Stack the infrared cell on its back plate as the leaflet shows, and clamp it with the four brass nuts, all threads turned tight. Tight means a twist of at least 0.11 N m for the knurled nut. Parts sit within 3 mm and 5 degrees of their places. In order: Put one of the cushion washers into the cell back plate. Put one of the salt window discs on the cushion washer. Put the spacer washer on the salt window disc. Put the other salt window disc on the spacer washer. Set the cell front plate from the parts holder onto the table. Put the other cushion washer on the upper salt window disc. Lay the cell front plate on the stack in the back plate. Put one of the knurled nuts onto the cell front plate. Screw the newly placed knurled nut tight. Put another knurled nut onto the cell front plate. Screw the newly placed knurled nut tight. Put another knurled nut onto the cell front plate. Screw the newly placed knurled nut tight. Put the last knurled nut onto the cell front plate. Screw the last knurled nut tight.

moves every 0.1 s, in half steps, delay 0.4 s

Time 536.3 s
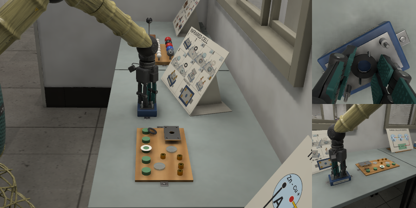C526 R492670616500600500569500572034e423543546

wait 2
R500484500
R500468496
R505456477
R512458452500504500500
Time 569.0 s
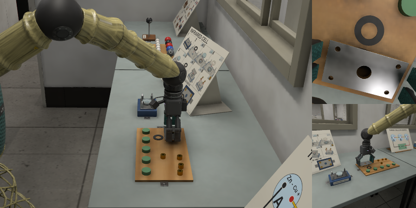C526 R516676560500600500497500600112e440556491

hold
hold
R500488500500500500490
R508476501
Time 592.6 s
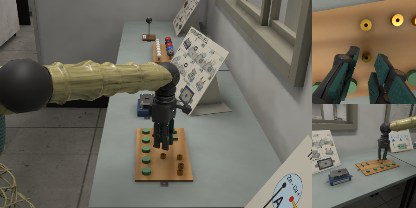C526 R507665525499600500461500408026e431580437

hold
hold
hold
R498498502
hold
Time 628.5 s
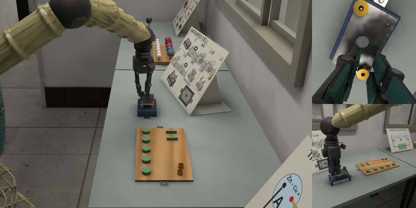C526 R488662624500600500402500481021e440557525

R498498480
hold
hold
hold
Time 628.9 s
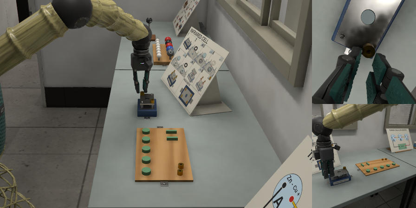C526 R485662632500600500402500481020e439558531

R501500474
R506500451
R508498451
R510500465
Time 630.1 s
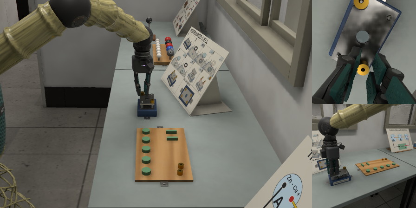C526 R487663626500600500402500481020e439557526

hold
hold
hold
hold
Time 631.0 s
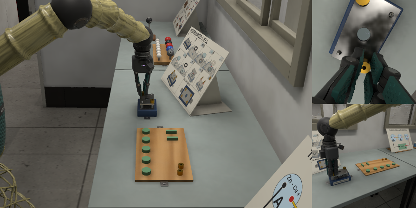C526 R487663626500600500402500481013e440558526

R498498502500596500500
R498498502500592502500
R498498502500584500500
R498498502500572500500
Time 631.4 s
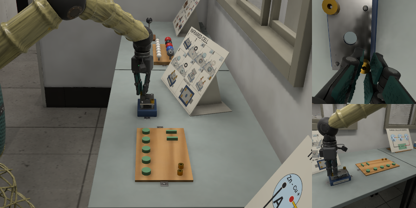C526 R487663626500600500403500525013e435552531

R498498502500554500500
R498498502500536500500e486492516
R498498502500520500500
hold
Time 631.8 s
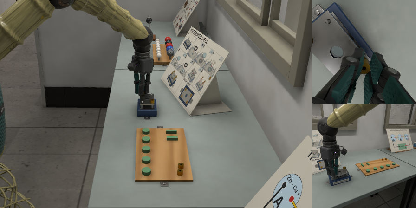C526 R487663626500600500444500583012e428546539

hold
R498498502502506500510
hold
R498498500500504500500
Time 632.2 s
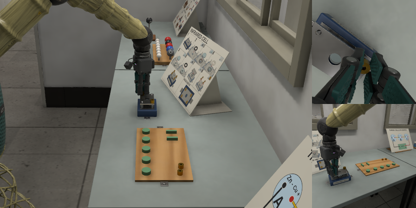C526 R487663626500600500462500593012e425544543

R500500498
hold
hold
hold
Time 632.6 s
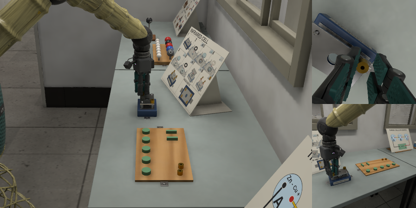C526 R487663626500600500464500593023e424544543

R501488496
R504480485
R513480456500494500500
R521488425500488500504
R529494406500482500500
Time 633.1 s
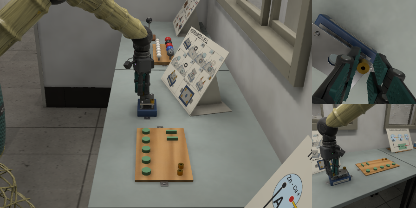C526 R487663626500600500465500594022e424544543

R530496398500478500500e517494409
R529496396500476500500e519500405
R531498393500474500500e515502407
R531498393498474500500e511504412
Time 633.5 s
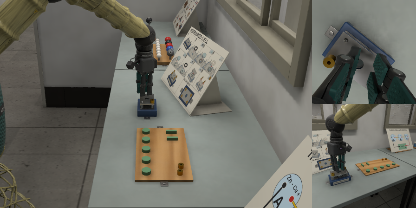C526 R490659615500600500459500591026e424541536

R530500396498474500500e510506414
R530502396498474500500e508508414
R530502396500476500500e506512415
R532502395500476500500e504514415
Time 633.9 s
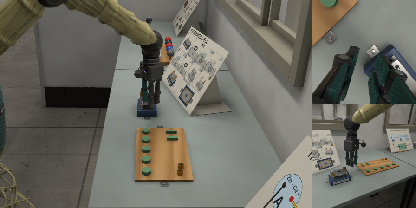C526 R496659595500600501445499583026e428540516

R531502393498476500500e502518415
R529502394498476500500e500520417
R530504396498474500500e496520420
R530504398498474498500e497522424
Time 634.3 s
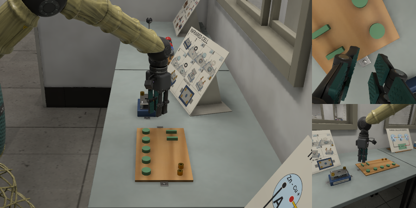C526 R504659570500600501429499570026e430542497

R530506398498474498500
R529508396500476500500
R530510398500476500500
R527510408498476500500e494532438
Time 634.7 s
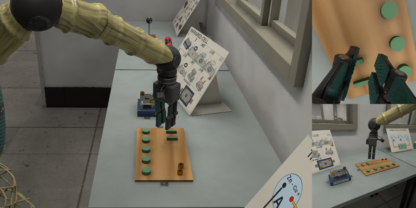C526 R510660547500600500416500555026e430547478

R523510421498474500500
R518512435498474500500
R514514450500476498500
R510514467500480498500
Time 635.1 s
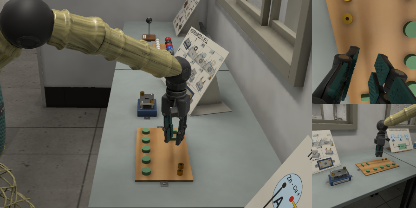C526 R517662525500600501408500538026e429552463

R506512481500486500500
hold
R500502500498498500500
hold
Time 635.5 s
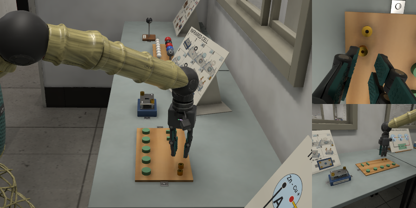C526 R521664513500600501403500523026e428558452

hold
R500522500
R500542500
R500544500
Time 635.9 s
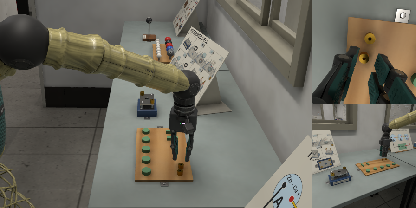C526 R521666510500600500401500516026e429560451

R500528500e507514495
R498512500
R498506500
R500504502
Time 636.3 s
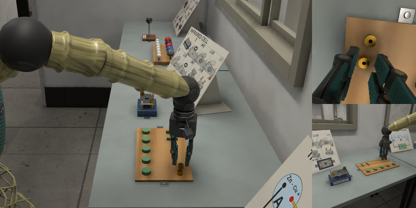C526 R521672510499600500401499516026e430562452

hold
hold
R500498500500500498474
hold
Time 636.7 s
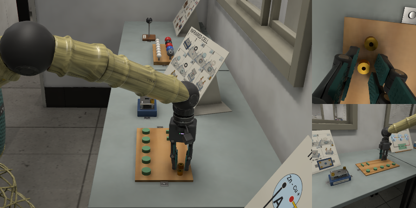C526 R521675510500600500401500516026e431564451

R498498500500500500500
hold
R500500500
hold
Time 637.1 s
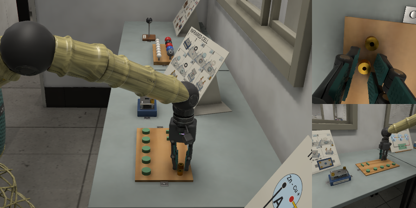C526 R521675510500600500401500516017e431564451

hold
R500484502
R499468504500498500500
R491452523500486500500
R484446546500470500500
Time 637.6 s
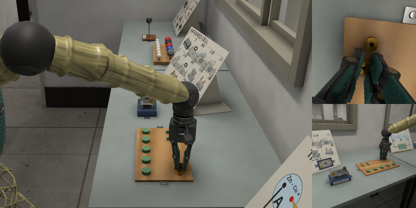C526 R521675510500600500401500516013e431564451

R475450574500450500500e498486514
R469462590500436500500e506496517
R466474597498432500500e513500525
R466480601500430500500
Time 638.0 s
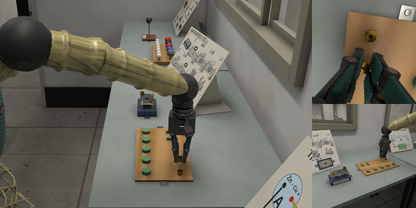C526 R521669512500600500401500512013e430561451

R466484603500430502500
R466486603500430502500
R464488603500430500500e523510538
R464490601502430500500
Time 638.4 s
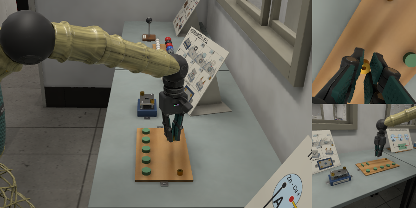C526 R514660530500600500405500469013e430559456

R464492601502430500500
R466494603500430500500
R464498603500430500500e528518551
R464498601500430500500e530524551
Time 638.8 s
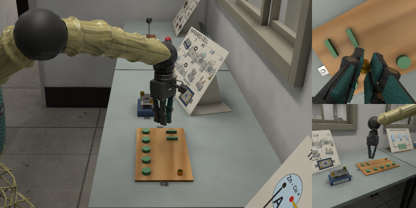C526 R507657552500600499434499425013e435560464

R466500599502430500500
R466500599502430500500
R467502591500430500500
R471502578500430500500e524528547
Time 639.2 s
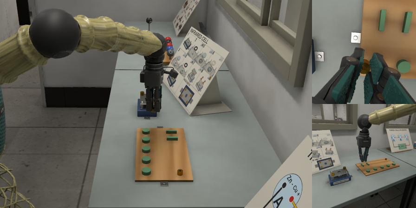C526 R498656576500600499487499401013e440562475

R478504563500430500500e522534536
R484506550500434500500
R488508536502446500500
R491506523502460500500
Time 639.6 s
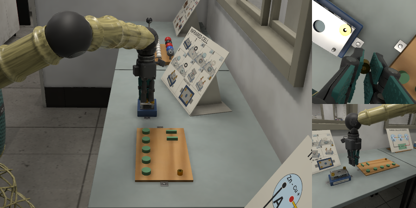C526 R492656594500600499533499406013e445566488

R495504509500478500500
R498502502
hold
hold
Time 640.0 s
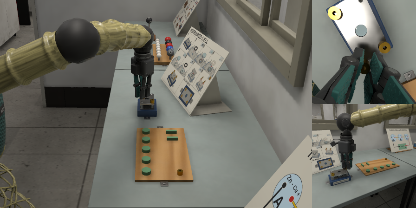C526 R487657606500600500575500434013e449572495

R500508500
R500518502
R500518502
R500514500
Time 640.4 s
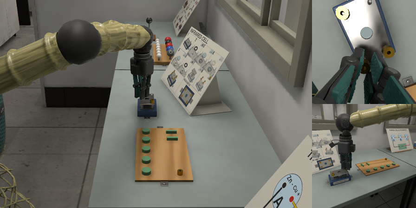C526 R487658607500600500579500439013e450573496

R498508500
R498506500
R500504500
R498506500
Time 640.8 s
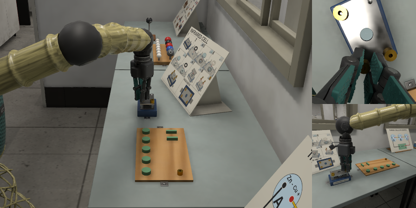C526 R487661607500600500579500439013e450574496

hold
hold
R500504500500510502500e504506498
R500500500500526502500
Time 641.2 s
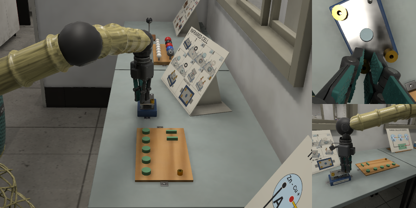C526 R487662607500600500579500439013e450574496

R500500500500558500500
R500500500500584500500e485470512
R500500500500598500500
R500500500500600500500e482462518
R500500500500600500500
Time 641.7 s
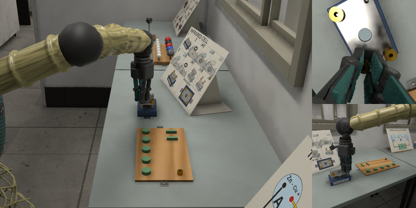C526 R487662607500600500573500432013e451574496

R500500500500598500500
R500500500500600500500e477460525
R498500500500600500500
R498500500500598500500
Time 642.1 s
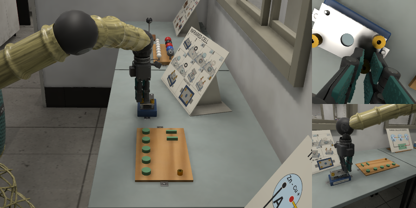C526 R487662607500600500514500401013e447567500

R498500500500598500500
R498500502500600502500e470460538
R498500502500594502500
R498500500500566500500
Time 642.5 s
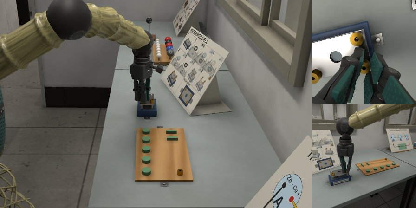C526 R487662607500600500443500418013e442558505

R498500500500534500510
R500500500500514500507
hold
hold
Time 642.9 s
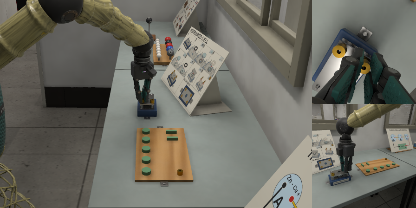C526 R487662607500600500403500476013e435549513

hold
hold
hold
hold
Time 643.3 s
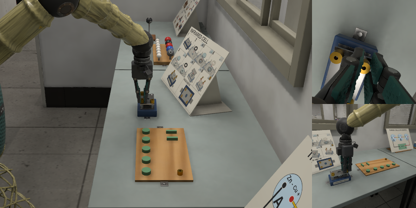C526 R487662607500600500400500492013e434547515

R500500486
R501502472e501500474
R502500468e501500472
R501500478e500500482
R504500500
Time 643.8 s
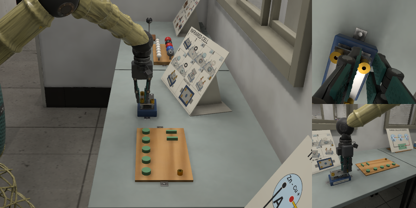C526 R487662607500600500400500492020e434547515

R505500522
R501500542
R499500555
R496500551
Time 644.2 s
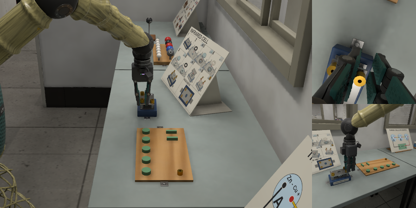C526 R488662601500600501400500492020e433547510

R492500535
R493500507
R494500481
R499498456500500500500e499492462
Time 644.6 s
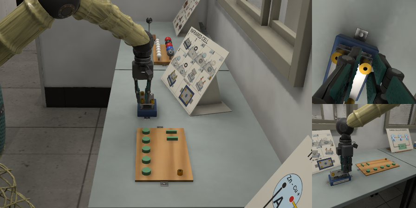C526 R488662607500600500400500492020e434548517

R501498443e500494452
R504498449
R506500467
R505500493
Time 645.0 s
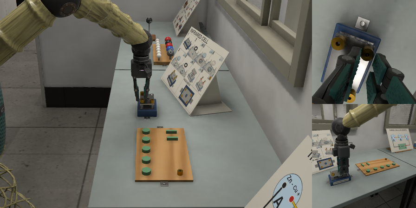C526 R486662611500600500400500492021e434547519

R504500520
R501500544
R499500557
R496500551
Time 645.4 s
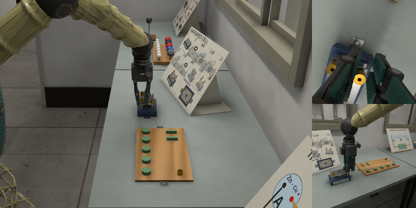C526 R488662601500600501400500492020e434547510

R492500535
R493500507
R493498479
R499498456e499492460
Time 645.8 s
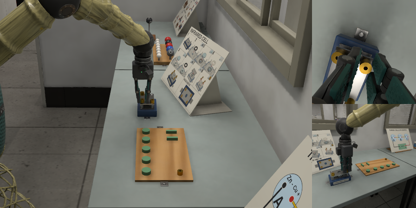C526 R488662608500600500400500492021e434548517

R501500445e500494452
R502500449
R506498465
R505498493
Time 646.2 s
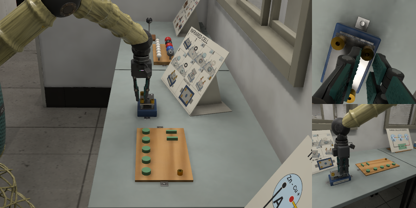C526 R486662611500600500400500492021e434547519

R504500520
R501502544
R499500555
R496500549
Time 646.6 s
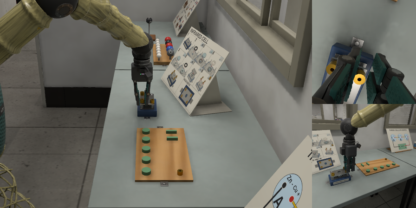C526 R487662602500600501400500492020e434546510

R492500535
R493500507
R493498479
R499498456e499494458
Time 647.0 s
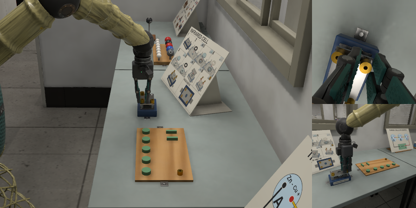C526 R488662608500600500400500492021e434548517

R499498446
R502500451
R506500465
R505498493
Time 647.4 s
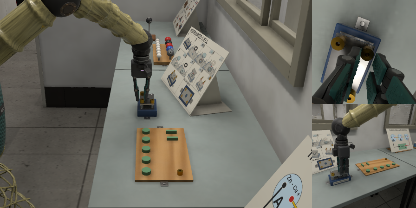C526 R487662611500600500400500492021e434547519

R506498519
R501502544
R499502555
R496500549
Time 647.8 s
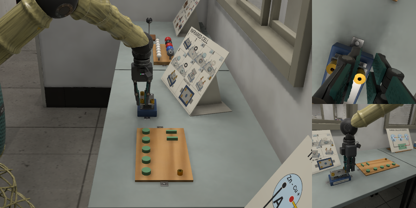C526 R487662601500600501400500492020e434546511

R492500535
R493500507
R493500479
R499498456e499492460
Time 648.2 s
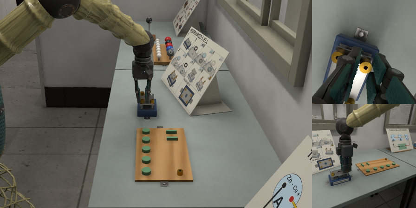C526 R488662608500600500400500492021e434548517

R499498446e500494452
R502498451
R506500465
R505500493
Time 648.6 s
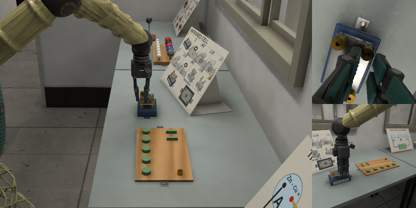C526 R487662611500600500400500492021e434547519

R507500521
R501500544
R499500555
R496500549
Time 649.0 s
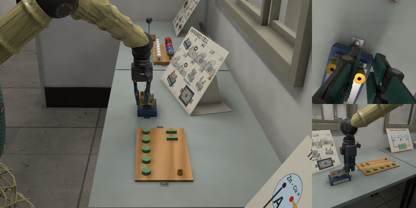C526 R487662601500600500400500492020e434546510

R492500535
R493498507
R493498479
R499498456e499494460
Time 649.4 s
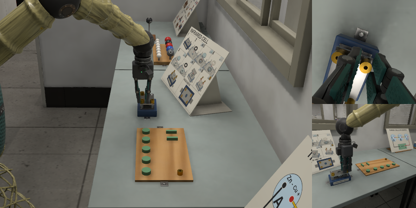C526 R488662608500600500400500492021e434548517

R499500446
R502500449
R506500465
R505500493
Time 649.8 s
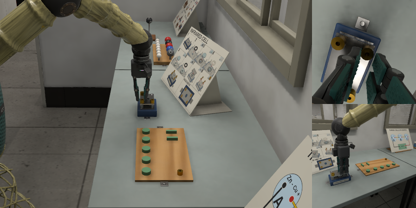C526 R486662612500600500400500492020e434547519

R506500519
R501500542
R499500555
R496500551
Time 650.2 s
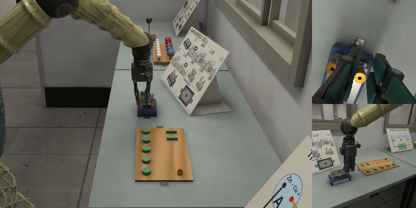C526 R487662602500600501400500492020e434546511

R492500537
R493498509
R494500485
R496500480
